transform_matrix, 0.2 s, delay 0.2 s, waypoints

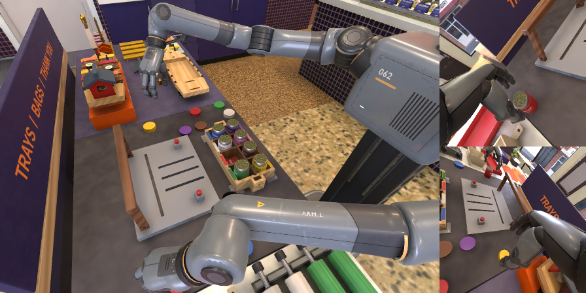R 654 -501 190, 0 1 -100, 72 70 1, 69, tips 17 4 124, 27 89 125, 6 89 124, -13 40 67. L 791 73 101, 1 0 -100, -90 43 -1, 68, tips 16 -4 124, 27 -89 125, 6 -89 125, -13 -40 66. Base. Camera 751 222 620, -30 -62 -73, -91 42 1
right matrix: -0.697 0.717 0.005 0.654 0.717 0.697 0.007 -0.501 0.002 0.009 -1.000 0.190; gripper: 0.069; thumb: 0.017 0.004 0.124; index: 0.027 0.089 0.125; middle: 0.006 0.089 0.124; ring: -0.013 0.040 0.067
left matrix: -0.429 -0.903 0.006 0.791 -0.903 0.429 -0.002 0.073 0.000 -0.006 -1.000 0.101; gripper: 0.068; thumb: 0.016 -0.004 0.124; index: 0.027 -0.089 0.125; middle: 0.006 -0.089 0.125; ring: -0.013 -0.040 0.066
base: 0.000 0.000 0.000

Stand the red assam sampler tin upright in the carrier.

right matrix: -0.695 0.719 0.003 0.654 0.719 0.695 0.005 -0.501 0.001 0.006 -1.000 0.190; ring: -0.013 0.040 0.066
left matrix: -0.429 -0.903 0.006 0.791 -0.903 0.429 -0.002 0.073 -0.001 -0.006 -1.000 0.098; gripper: 0.067; thumb: 0.016 -0.007 0.124; index: 0.027 -0.087 0.125; middle: 0.006 -0.087 0.125
base: 0.000 0.000 -0.001
